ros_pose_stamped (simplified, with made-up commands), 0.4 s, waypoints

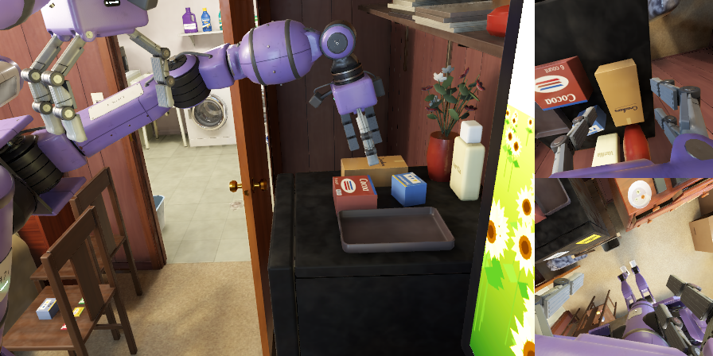R 398 -114 1432, 0 0 -100, -68 -73 0, 128. L 803 228 1224, 25 -3 -97, 10 99 0, 100. Camera 576 -626 1565, 0 91 -41, 100 -4 -9
right_pose: {position: {x: 0.3982, y: -0.1144, z: 1.4321}, orientation: {x: -0.931, y: 0.364, z: 0.000, w: 0.000}}
right_gripper: {position: 0.1279}
left_pose: {position: {x: 0.8033, y: 0.2280, z: 1.2240}, orientation: {x: 0.051, y: 0.990, z: -0.007, w: 0.128}}
left_gripper: {position: 0.1000}

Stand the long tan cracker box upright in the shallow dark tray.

right_pose: {position: {x: 0.3973, y: -0.1143, z: 1.4327}, orientation: {x: -0.931, y: 0.364, z: 0.000, w: 0.000}}
left_pose: {position: {x: 0.8114, y: 0.2279, z: 1.1948}, orientation: {x: 0.051, y: 0.990, z: -0.007, w: 0.129}}
